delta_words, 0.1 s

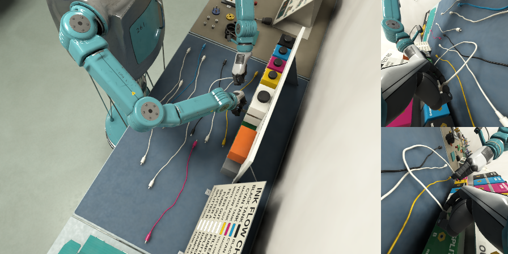R 271 1035 576, 46 86 -21, 42 0 91, 0, tips 19 37 105, 19 55 107, 7 45 63. L 284 1025 716, 38 91 -18, 43 0 90, 1, tips 18 -35 106, 19 -57 108, 7 -45 62. Base. Camera 1088, 5 90 43, 100 -6 0

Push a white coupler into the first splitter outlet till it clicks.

R right 2 up 1 near 3 tipaway 0 open 1t501514493i503486491m500500501 L right 1 near 1 tipaway 0 close 1t501493497i501508495m500500500 B500500500
